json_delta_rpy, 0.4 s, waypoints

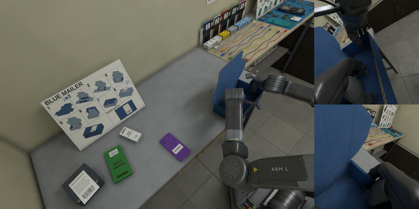R 445 -130 827, 29 8 -95, 43 -90 5, 5, tips 16 38 121, 21 61 125, 5 56 123, -12 55 121, -27 58 109. L 423 12 817, 1 0 -100, -33 94 -1, 55, tips 15 -11 124, 21 -80 125, 4 -84 125, -12 -84 122, -27 -87 109. Base. Camera 177 598 1575, 57 -31 -76, -61 -78 -14

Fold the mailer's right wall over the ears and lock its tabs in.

{"right": {"position": {"x": -0.2, "y": 2.3, "z": 0.0}, "rotation": {"roll": 0.1, "pitch": 0.1, "yaw": 0.3}, "grip": 0.00, "thumb": {"thumb_x": 3.0, "thumb_y": 17.5, "thumb_z": -6.8}, "index": {"index_x": -0.9, "index_y": -19.8, "index_z": -6.9}, "middle": {"middle_x": -0.1, "middle_y": -9.3, "middle_z": -2.6}, "ring": {"ring_x": 0.0, "ring_y": -3.5, "ring_z": -0.1}, "little": {"little_x": -0.2, "little_y": -4.1, "little_z": 0.0}}, "left": {"position": {"x": -1.8, "y": 1.5, "z": -9.4}, "rotation": {"roll": 0.1, "pitch": 0.2, "yaw": 0.0}, "grip": 0.61, "thumb": {"thumb_x": 0.0, "thumb_y": 0.9, "thumb_z": 0.3}, "index": {"index_x": 0.0, "index_y": -3.0, "index_z": 0.4}, "middle": {"middle_x": -0.1, "middle_y": -0.6, "middle_z": 0.2}, "ring": {"ring_x": 0.0, "ring_y": -0.2, "ring_z": 0.0}}, "base": {"forward": 0.0, "left": -0.1, "turn_left": 0.0}}
